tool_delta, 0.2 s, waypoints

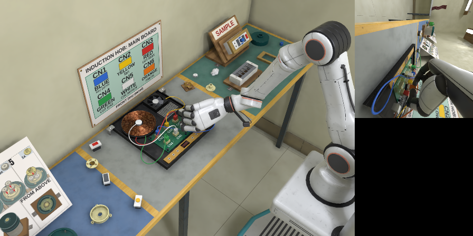R 31 1083 1018, -65 52 55, -66 -3 -75, 2, tips 25 49 154, 26 81 156, 9 64 89, -14 61 79, -31 59 72. Base. Camera 1153, 0 73 69, 100 0 0

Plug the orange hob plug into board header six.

R506503514499498501499t502514494i502486492m500499500r499500500l501500500 B500500500
